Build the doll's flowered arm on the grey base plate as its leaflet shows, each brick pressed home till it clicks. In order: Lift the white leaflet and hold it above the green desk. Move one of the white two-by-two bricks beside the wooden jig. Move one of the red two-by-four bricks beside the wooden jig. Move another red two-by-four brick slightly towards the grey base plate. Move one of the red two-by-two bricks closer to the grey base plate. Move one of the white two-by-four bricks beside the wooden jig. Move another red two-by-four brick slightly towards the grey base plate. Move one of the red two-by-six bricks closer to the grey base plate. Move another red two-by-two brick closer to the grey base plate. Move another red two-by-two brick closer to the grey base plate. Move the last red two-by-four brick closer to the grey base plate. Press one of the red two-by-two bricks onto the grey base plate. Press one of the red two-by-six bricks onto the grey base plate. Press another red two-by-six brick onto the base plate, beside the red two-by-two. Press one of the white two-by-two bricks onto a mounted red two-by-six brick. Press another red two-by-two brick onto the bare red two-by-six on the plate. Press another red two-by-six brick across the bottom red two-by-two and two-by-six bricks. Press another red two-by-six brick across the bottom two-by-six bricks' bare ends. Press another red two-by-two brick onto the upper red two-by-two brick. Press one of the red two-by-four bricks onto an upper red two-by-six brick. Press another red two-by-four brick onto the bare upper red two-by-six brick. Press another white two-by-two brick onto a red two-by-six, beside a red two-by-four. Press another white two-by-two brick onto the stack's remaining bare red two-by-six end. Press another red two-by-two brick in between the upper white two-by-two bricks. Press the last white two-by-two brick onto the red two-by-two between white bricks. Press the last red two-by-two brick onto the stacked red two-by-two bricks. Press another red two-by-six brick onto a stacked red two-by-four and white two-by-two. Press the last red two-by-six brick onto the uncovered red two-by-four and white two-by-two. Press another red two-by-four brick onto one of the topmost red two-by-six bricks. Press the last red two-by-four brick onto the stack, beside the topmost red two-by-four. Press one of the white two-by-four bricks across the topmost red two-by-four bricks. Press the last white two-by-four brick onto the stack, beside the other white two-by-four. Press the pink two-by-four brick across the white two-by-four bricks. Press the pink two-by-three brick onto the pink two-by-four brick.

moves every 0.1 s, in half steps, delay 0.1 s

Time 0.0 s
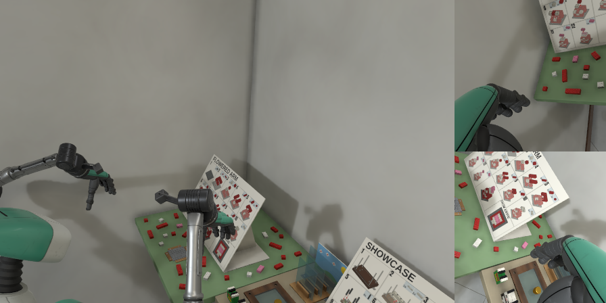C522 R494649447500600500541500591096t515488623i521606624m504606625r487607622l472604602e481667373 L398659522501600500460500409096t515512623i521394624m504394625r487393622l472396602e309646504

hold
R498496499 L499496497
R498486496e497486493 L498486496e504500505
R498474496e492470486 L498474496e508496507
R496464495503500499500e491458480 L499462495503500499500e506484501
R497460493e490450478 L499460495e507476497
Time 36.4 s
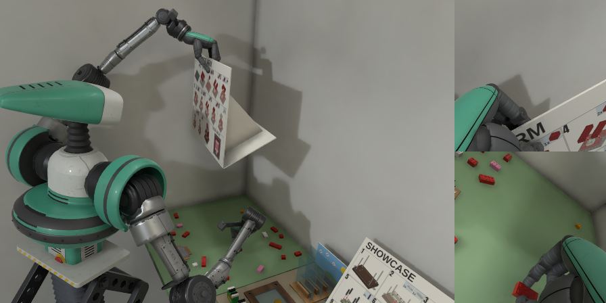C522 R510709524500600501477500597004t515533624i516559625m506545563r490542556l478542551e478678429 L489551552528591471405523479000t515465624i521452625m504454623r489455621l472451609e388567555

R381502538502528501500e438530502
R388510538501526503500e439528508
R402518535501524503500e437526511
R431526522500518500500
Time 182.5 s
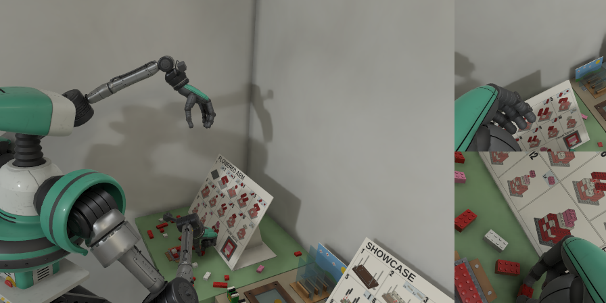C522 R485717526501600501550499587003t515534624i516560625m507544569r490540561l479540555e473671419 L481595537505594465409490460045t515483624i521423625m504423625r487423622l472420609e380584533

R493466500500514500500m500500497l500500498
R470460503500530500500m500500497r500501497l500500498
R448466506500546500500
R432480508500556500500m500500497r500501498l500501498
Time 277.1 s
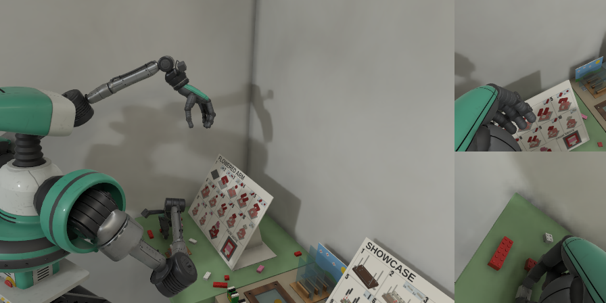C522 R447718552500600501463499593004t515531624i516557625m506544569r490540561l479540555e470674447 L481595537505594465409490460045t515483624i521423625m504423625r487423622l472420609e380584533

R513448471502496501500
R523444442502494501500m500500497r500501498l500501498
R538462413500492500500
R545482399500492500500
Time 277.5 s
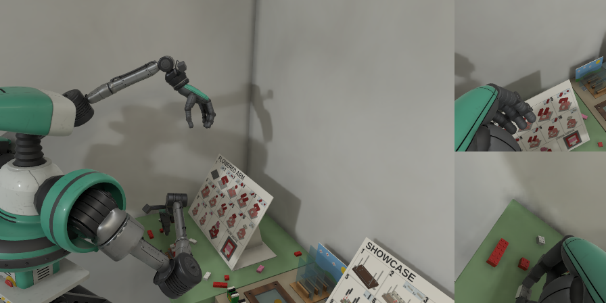C522 R451707544500600502460498592004t515532624i516557625m507544565r491540558l479540553e477670437 L481595538505593465409490460045t515483624i521423625m504423625r487423622l472420609e380584533

R544498400500492500500m500501498r499501499l500501499
R537508415499494502500
R526514441499496502500
R515514463r500501499
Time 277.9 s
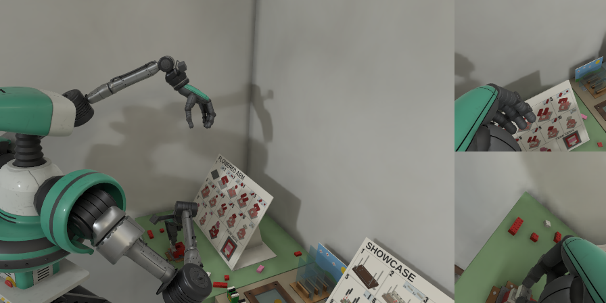C522 R459707524499600502456498590005t515532624i516557625m507545563r490541557l478541551e482661419 L481595537505593465409490460045t515483624i521423625m504423625r487423622l472420609e380584533

R508510484498498499500
R503504495
hold
hold
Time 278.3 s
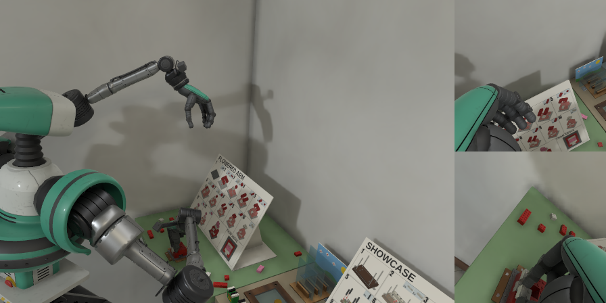C522 R461709521500600502454498589005t515532624i516557625m507545563r490542556l478541551e482660417 L481595538505593465409490460045t515483624i521423625m504423625r487423622l472420609e380584533

R502504497499498502500
R505508496499496502500
R505510496
R503510499
R503508502
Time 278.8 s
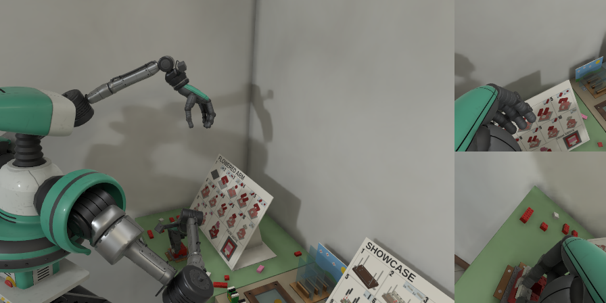C522 R462711520499600501453498588005t515532624i516557625m507545563r490542556l478541551e482660416 L481595537505594465409490460045t515483624i521423625m504423625r487423622l472420609e380584533

R503506502
R502504501
hold
R498504503
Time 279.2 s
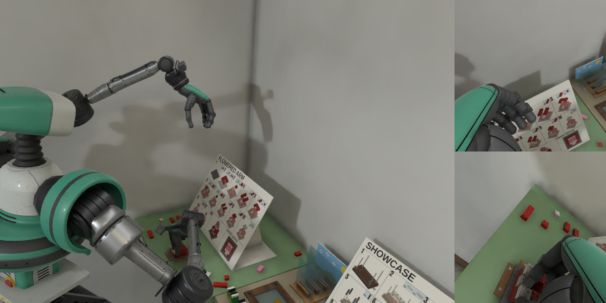C522 R462712521499600501453498588005t515532624i516557625m507545563r490542556l478541551e482661417 L481594537505594465409490460045t515483624i521423625m504423625r487423622l472420609e380584533

R497504505
R496502507
R496502507
hold
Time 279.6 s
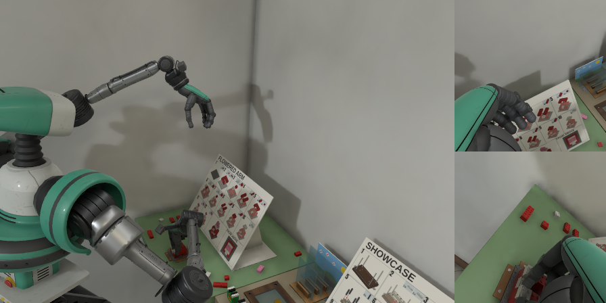C522 R462712521499600501453498588005t515531624i516557625m507545563r490542556l478541551e481661418 L481595537505594465409490460045t515483624i521423625m504423625r487423622l472420609e380584533

Ri501492497r500501499
hold
hold
R500502500t501507498i501496499
R500500496t500501500i501500500r500499500
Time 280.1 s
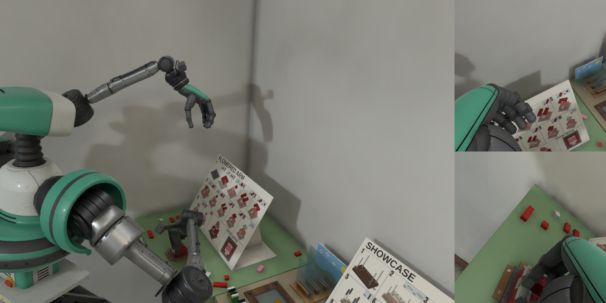C522 R462712521499600501453499588005t516531625i516557625m507545563r490543556l478541551e481661418 L481594537505594465409490460045t515483624i521423625m504423625r487423622l472420609e380584533

Rt500499500i500501500
Rt500498500i500501499
R501496498t500497500i499501500
R501490498t500497500i499502500
